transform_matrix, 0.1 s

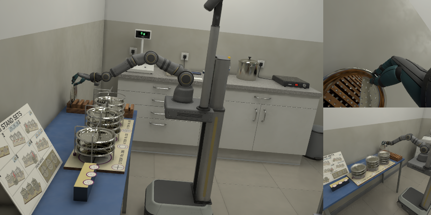R 779 37 1003, 69 0 -72, 72 0 69, 1, tips 12 31 105, 18 45 106, 3 45 105. Base. Camera 291 2095 1511, -4 -96 -29, -99 2 10
matrix: -0.003 0.721 0.693 0.779 1.000 0.005 -0.001 0.037 -0.004 0.693 -0.721 1.003; gripper: 0.001; thumb: 0.012 0.031 0.105; index: 0.018 0.045 0.106; middle: 0.003 0.045 0.105
base: 0.000 0.000 0.000

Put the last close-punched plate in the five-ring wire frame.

matrix: -0.003 0.721 0.692 0.779 1.000 0.005 -0.001 0.036 -0.004 0.692 -0.721 1.004; gripper: 0.000; thumb: 0.014 0.050 0.097; index: 0.016 0.032 0.101; middle: 0.004 0.042 0.103
